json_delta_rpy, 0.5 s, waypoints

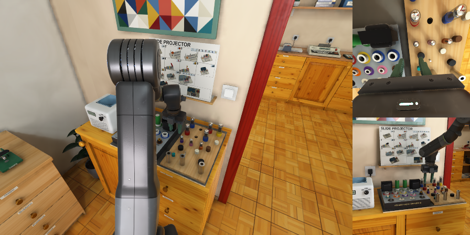R 535 -285 134, 8 -9 -99, -76 -65 0, 40. Base. Camera -87 -35 689, 75 -31 -58, -38 -92 0

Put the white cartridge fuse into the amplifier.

{"arm": {"position": {"x": -81.7, "y": -20.9, "z": -56.9}, "rotation": {"roll": 5.3, "pitch": 4.6, "yaw": 0.3}}}
